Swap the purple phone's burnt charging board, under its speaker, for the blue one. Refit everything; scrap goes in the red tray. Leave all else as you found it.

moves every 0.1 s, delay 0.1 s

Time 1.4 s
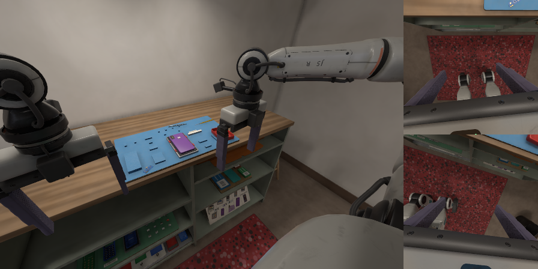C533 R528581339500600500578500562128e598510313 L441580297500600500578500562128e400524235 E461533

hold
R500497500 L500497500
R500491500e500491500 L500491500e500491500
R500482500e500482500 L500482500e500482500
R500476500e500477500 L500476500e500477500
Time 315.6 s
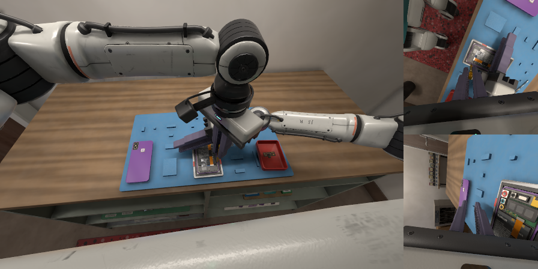C555 R480611315410544493544590504020e606562290 L512593300500600500430499571010e438526295 E492554

L501500501500441500500
L500499501500441500500
L500500501500441500500
L499500501500441500500e499492499
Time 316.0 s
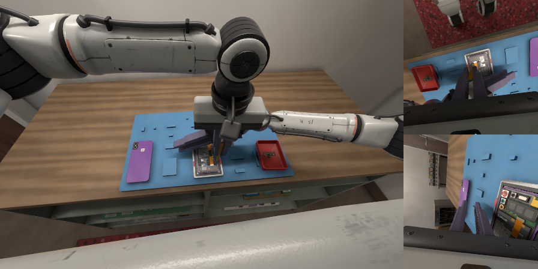C555 R480611315410544493544590504020e606561290 L513593300500600500402500479010e438523295 E492554

L500500501500441500500
L499500501500441500500
L499500500500440500500e499494499
L499500500500440500500
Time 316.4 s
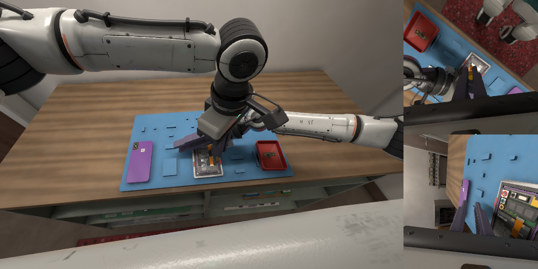C554 R480611315410544493544590504020e606562290 L513593301500600500446500416010e438521294 E492554

L499500500500441500500e498491498
L499500501500441500500
L499500500499441500500
L499500500500441500500e499491498
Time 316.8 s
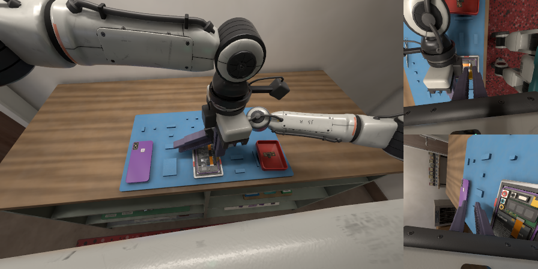C555 R480611315410544493544590504020e606562290 L512593301500600500532500405010e438518294 E492554

L499500499500441500500
L499500498500441500500e500488497
L499500499500440500500
L500500499500440500500
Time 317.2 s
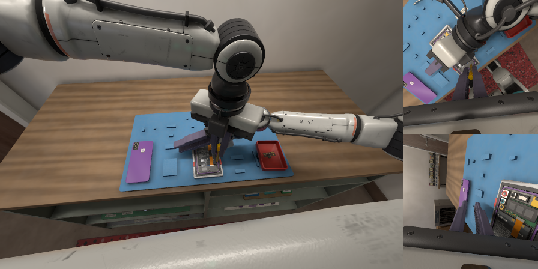C555 R480611315411544493544590504020e606562290 L512593300500600500594500466010e438514293 E492554

L501500499500441499500e502489497
L500500499500441499500
L500500499500441500500e504486495
L501500499500445500500
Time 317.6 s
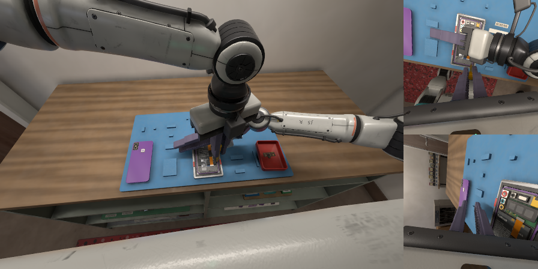C555 R480611315410544493544590504020e606562290 L512593300500600501585500553010e439509291 E492554

R500500500 L501502500500465500500
L500504500
hold
hold
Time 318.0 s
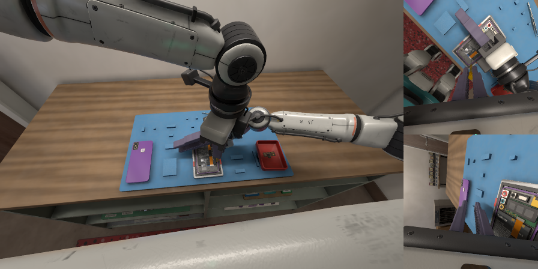C555 R480611315411544493544590504020e606562290 L512594300500600500546500589010e440506290 E492554

L500502500500500500500
hold
hold
L500501500500526500500
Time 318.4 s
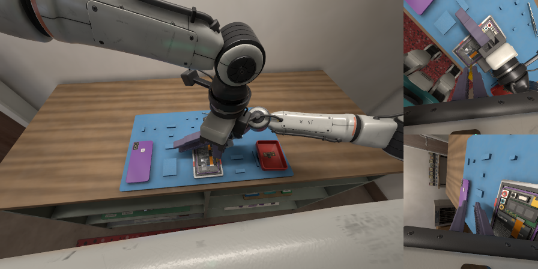C554 R480611315411544493544590504020e606562290 L512594300500600500546500589010e440506290 E492554

L499501501500551500500e496511504
L499501501500559500500
L500502501500560500500
L500501501500560500500e498513504
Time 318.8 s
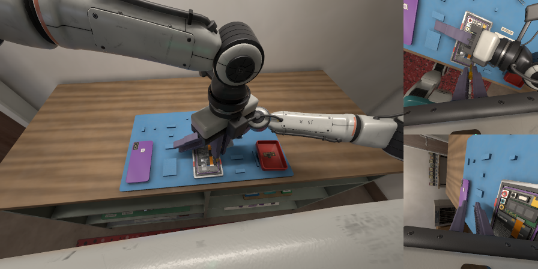C554 R480611315411544493544590504020e606562290 L512594300500600500588500548010e439509292 E492554

L500501501500560500500
L501502501500560500500e500511503
L501501501500560500500
L501501501500560500500
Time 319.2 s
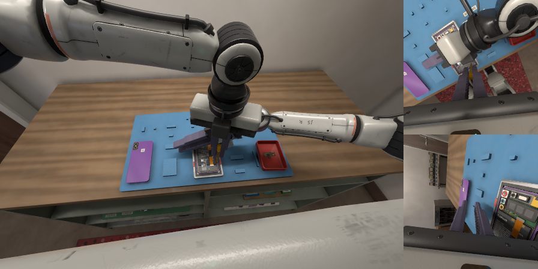C554 R480611315411544493544590504020e606562290 L512594300500600500587500452010e438516293 E492554

L501502501500560500500e500509502
L501501500500560500500
L501501500500560500500
L501502500500560499500e499506501
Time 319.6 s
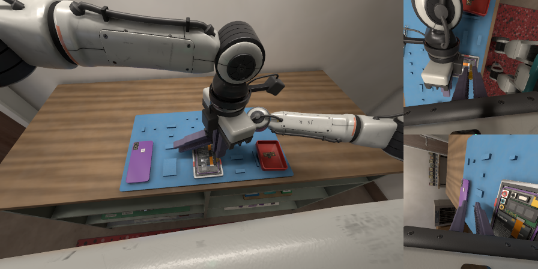C554 R480611315411544493544590504020e606562290 L512594301500600500527500404010e438519294 E492554

L501501500500560499500
L500501500501560500500
L500502500501560500500
L500501499500559500500e501506501
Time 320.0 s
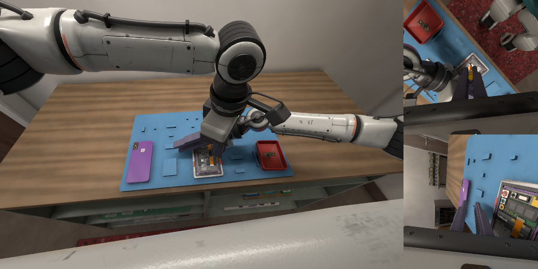C554 R480611315411544493544590504020e606562290 L512594300500600500441500419010e438522294 E492554

L500501499500559500500
L500502499500560500500e501505501
L500501500500560500500
L500501500500559500500
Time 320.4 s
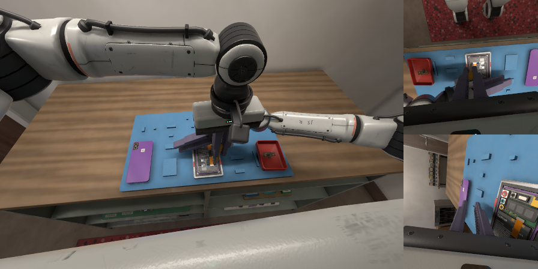C554 R480612315410544493544590504020e606562290 L513595300500600500400500507010e438525295 E492554

L499501500500559500500e499504500
L499501500500559500500
L499501500500555500500
L499501500500535500500
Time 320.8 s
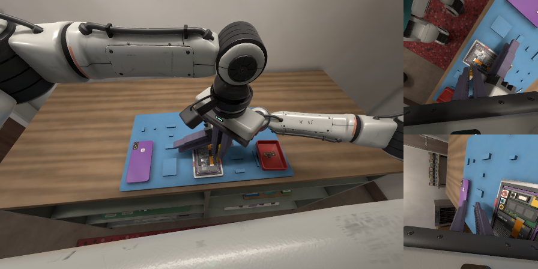C555 R480611315411544493544590504020e606562290 L512594300500600500434500575010e438526295 E492554

hold
hold
hold
hold
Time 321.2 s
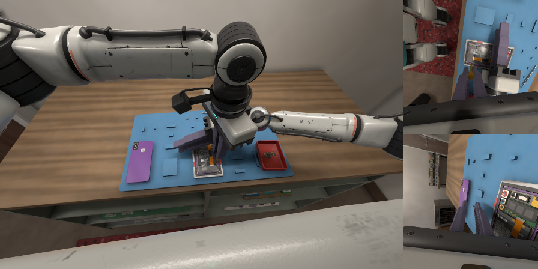C554 R480611315411544493544590504020e606562290 L512594300500600500460500592010e437527295 E492554

L500499500
L500497500500496500500
L501497500500475500500e501492499
L501499501500452500500
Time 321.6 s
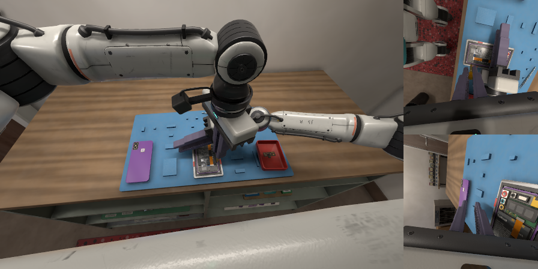C555 R480611315410544493544590504020e606562290 L512593300500600500454500589010e437527295 E492554

L501500501500442500500
L501500501500441500500
L501500501500441500500e502495500
L500500501500441500500
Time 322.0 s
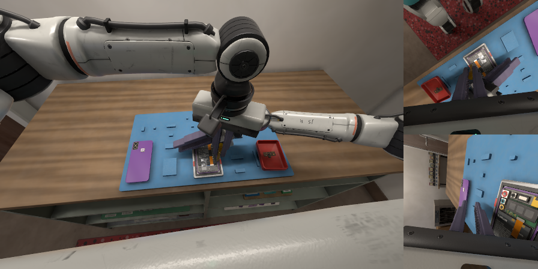C555 R480611315411544493544590504020e606562290 L513593300500600500401500512010e438524295 E492554

L500500501500441500500e500493499
L500500501500441500500
L499499501500441500500
L499500501500441500500e500493499
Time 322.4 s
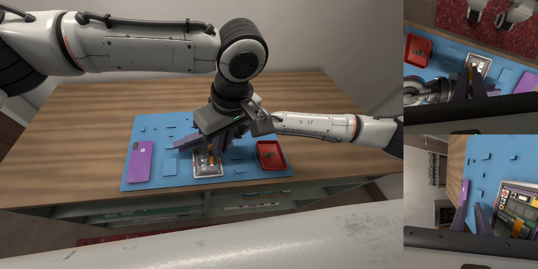C555 R480611315410544493544590504020e606562290 L513593301500600500421500438010e438522294 E492554

L499500500500441500500
L499500500500440500500e499490498
L499500500500440500500
L499500500499441500500
